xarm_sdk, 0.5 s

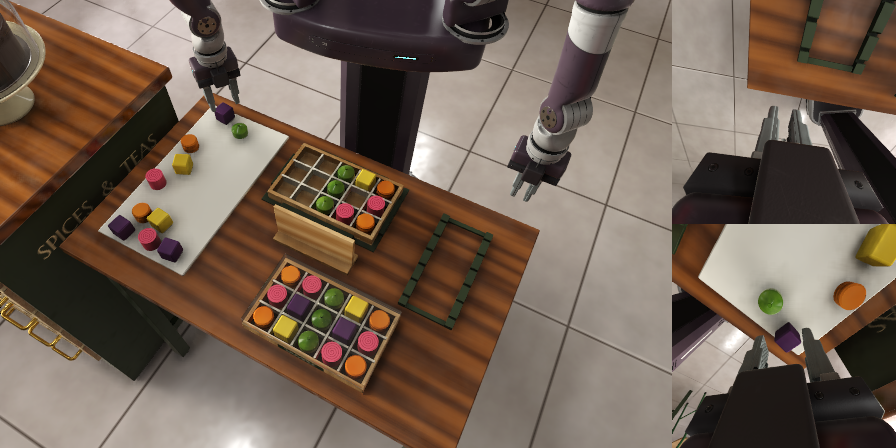R 180 -335 97, 1 1 -100, 63 -77 0, 47. L 291 353 113, 1 0 -100, -26 -97 0, 16. Base. Camera 952 122 939, -51 -12 -85, -24 97 0
right.set_servo_cartesian([180.3, -335.2, 96.9, -179.9, -0.8, 39.4])
right.set_gripper_position(422)
left.set_servo_cartesian([291.2, 352.9, 113.1, -179.8, -0.4, -14.9])
left.set_gripper_position(147)
base.move(0.0, 0.0, 0.0)

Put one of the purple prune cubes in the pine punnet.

right.set_servo_cartesian([155.9, -356.7, 66.5, -179.8, -0.3, 40.8])
left.set_servo_cartesian([291.0, 353.0, 113.0, -179.8, -0.3, -14.9])
base.move(-0.1, 0.0, 0.0)
